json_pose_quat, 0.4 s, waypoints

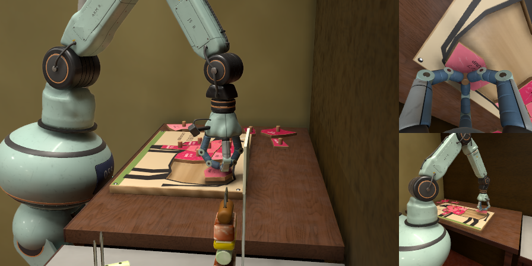R 415 -149 41, 0 1 -100, -27 96 1, 9, tips 0 -13 132, 10 6 132, -11 6 132. Base. Camera 524 -1312 424, -14 96 -24, 99 14 0
{"arm": {"position": [0.415, -0.149, 0.041], "rotation": [0.000, 0.136, -0.991, -0.004], "gripper": 0.009, "thumb": [0.000, -0.013, 0.132], "index": [0.010, 0.006, 0.132], "middle": [-0.011, 0.006, 0.132]}, "base": [0.000, 0.000, 0.000]}

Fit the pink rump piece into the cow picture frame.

{"arm": {"position": [0.415, -0.150, 0.030], "rotation": [0.004, 0.132, -0.991, -0.004], "gripper": 0.000, "thumb": [0.000, 0.000, 0.122], "index": [-0.008, -0.003, 0.116], "middle": [0.007, -0.004, 0.116]}}
